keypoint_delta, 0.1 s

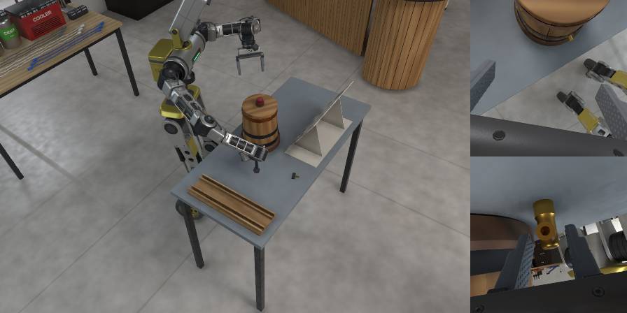R -33 1451 1391, -37 64 67, -88 0 -48, 36. L 17 1157 1694, 6 94 -33, -98 1 -17, 110. Base. Camera 1499, -4 73 69, 100 6 0

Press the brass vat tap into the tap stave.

R495511508497500498504500503 L500500500 B500500500
